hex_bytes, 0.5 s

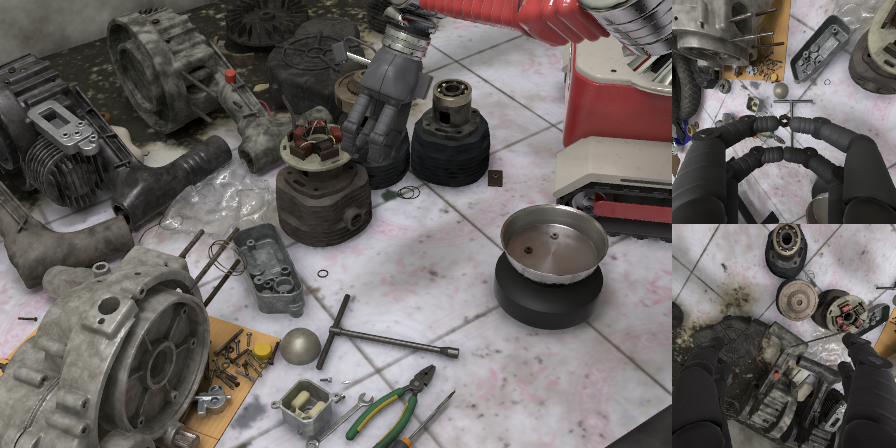R -34 535 1242, 0 100 0, -24 0 -97, 126, tips 18 -74 147, 18 74 147, -18 74 147, -18 -74 147. L -5 662 880, -37 86 -35, 31 47 83, 8, tips 18 12 130, 18 -12 131, -18 -6 130, -18 6 130. Camera 916, -4 66 75, 100 7 0

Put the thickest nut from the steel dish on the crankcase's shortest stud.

800800800800800800000800800800800800800800800800800800800A087318B58F67FFC7DFFF800800800800800800800800800800800800
